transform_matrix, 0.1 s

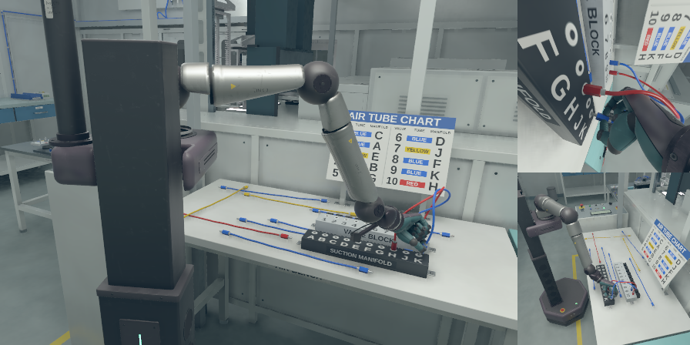R 204 -687 62, -26 -75 -60, 94 -34 1, 0, tips 16 36 106, 19 57 108, 6 45 63, -10 43 56, -22 42 50. Base. Camera -753 -289 554, 95 8 -29, 9 -100 2
matrix: 0.209 0.942 -0.264 0.204 0.568 -0.337 -0.751 -0.687 -0.796 0.007 -0.605 0.062; gripper: 0.000; thumb: 0.016 0.036 0.106; index: 0.019 0.057 0.108; middle: 0.006 0.045 0.063; ring: -0.010 0.043 0.056; little: -0.022 0.042 0.050
base: 0.000 0.000 0.000

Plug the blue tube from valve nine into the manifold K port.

matrix: 0.226 0.942 -0.250 0.205 0.635 -0.337 -0.695 -0.676 -0.738 -0.002 -0.674 0.058; thumb: 0.021 0.057 0.092; index: 0.023 0.035 0.091; ring: -0.010 0.043 0.055; little: -0.021 0.041 0.051
